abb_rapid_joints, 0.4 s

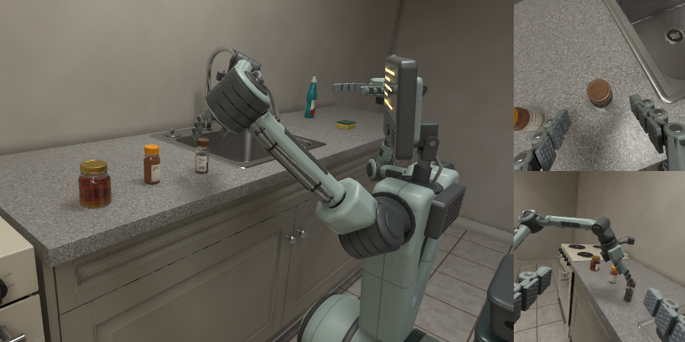R joints 67 41 13 134 -75 85 30, 348 -130 283, 46 89 -7, 88 -46 -8, 116. L joints -38 145 63 96 -73 68 46, 622 120 131, 56 -10 -82, -18 -98 0, 82. Torso joints 222. Camera -163 874 399, 59 -74 -32, -76 -64 8
T_ROB_R: MoveAbsJ [67.2,41.1,12.9,133.7,-75.4,84.6,29.6], vmax, fine, tool0;
T_ROB_R: g_MoveTo 116.0;
T_ROB_L: MoveAbsJ [-37.7,144.6,63.2,96.5,-72.9,68.1,46.2], vmax, fine, tool0;
T_ROB_L: g_MoveTo 81.8;
Set_torso [222.4];

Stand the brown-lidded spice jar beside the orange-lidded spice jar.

T_ROB_R: MoveAbsJ [67.0,41.0,13.0,133.8,-75.4,84.6,29.6], vmax, fine, tool0;
T_ROB_L: MoveAbsJ [-42.3,146.3,61.6,95.1,-76.3,63.8,47.0], vmax, fine, tool0;
Set_torso [223.2];
